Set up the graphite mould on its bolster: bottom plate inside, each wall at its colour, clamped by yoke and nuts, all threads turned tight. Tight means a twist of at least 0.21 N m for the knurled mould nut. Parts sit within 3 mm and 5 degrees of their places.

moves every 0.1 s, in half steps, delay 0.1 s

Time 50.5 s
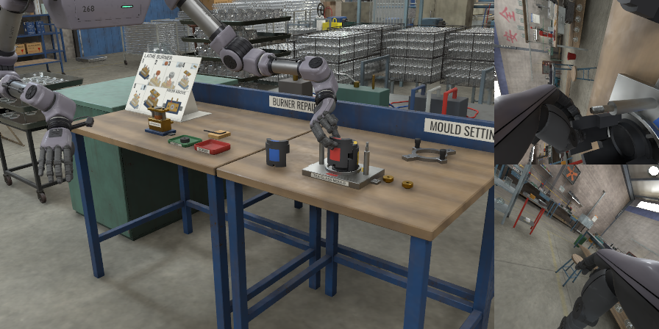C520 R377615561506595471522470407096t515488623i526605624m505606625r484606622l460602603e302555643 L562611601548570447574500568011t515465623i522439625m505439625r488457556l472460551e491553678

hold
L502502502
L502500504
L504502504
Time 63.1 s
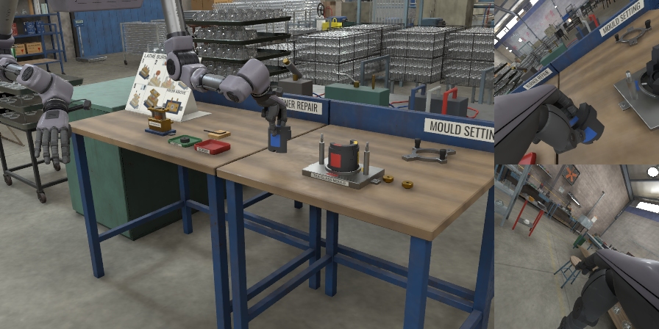C520 R377602561506596471522470407096t515488623i526605624m505606625r484606622l460602603e302543643 L522602631500600499441499419013t514466624i522438625m505438625r488459558l473461553e446559665

L538382487502556500500t506465482m500518491r500499498l500499498
L546390486502566498500t506466483
L548406486500570498500t506467484i498520492m500518492r500499499l500499499
L547422484500570500500m500517492r500499499l500499499
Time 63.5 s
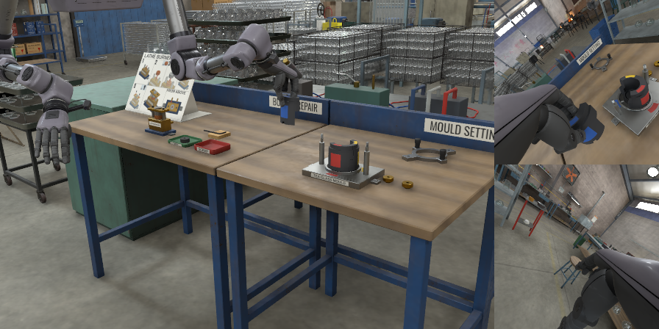C520 R377602561506596471522470407096t515488623i526605624m505606625r484606622l460602603e302543643 L530580628500600500412500452013t515466624i522438625m505438625r488458556l472460551e451558668

L549436484500572500500t505467484
L551448482500572500500
L549462484500572500500t505468485i498519492m500516492
L547474484500572500500
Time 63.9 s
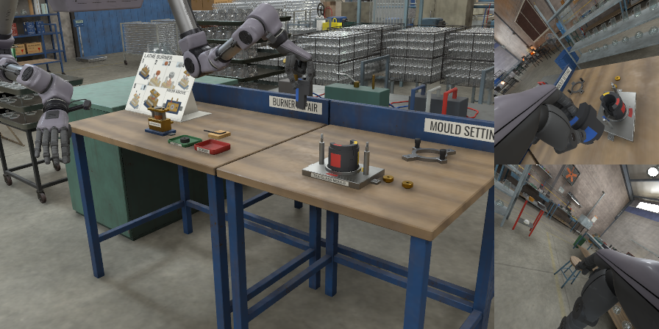C520 R377602561506596471522470407096t515488623i526605624m505606625r484606622l460602603e302543643 L541569625500600500400500500013t515466624i522438625m505438625r488457556l472460551e463556676

L547488484500574500500
L548500486498572500500
L550514486498570500500
L550526486498572500500
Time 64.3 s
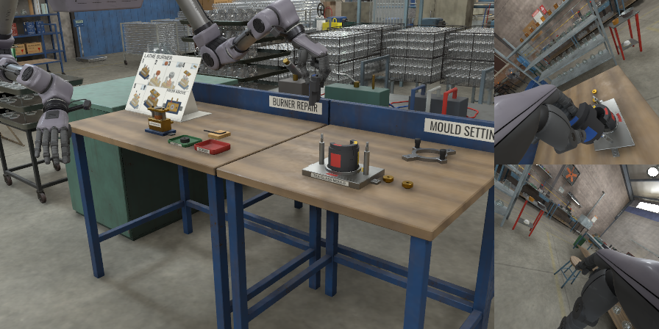C520 R377602561506596471522470407096t515488623i526605624m505606625r484606622l460602603e302543643 L550568622500600501413500550013t515466624i522438625m505438625r488457556l472460551e477550688

L549544484498570500500
L547560484498568500500
L544580486498562500500
L538590489498552500500
